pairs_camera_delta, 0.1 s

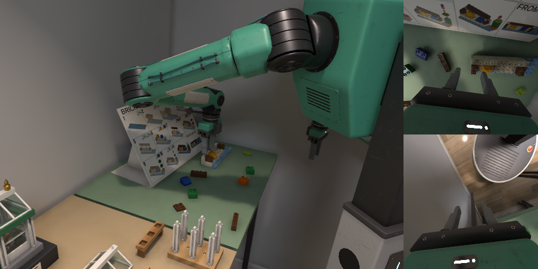R 463 82 1268, -7 93 37, -61 26 -75, 50. L 26 55 1238, -7 92 38, 51 -30 81, 50. Base. Camera 608, 7 -92 -38

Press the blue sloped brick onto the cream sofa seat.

R: position x=+0 y=+0 z=-1 rotation rx=+0.0 ry=+0.0 rz=+0.0 | L: position x=-33 y=+20 z=-52 rotation rx=-0.7 ry=+8.8 rz=+3.6 | base forward=+0 left=+0 turn_left=+0.0
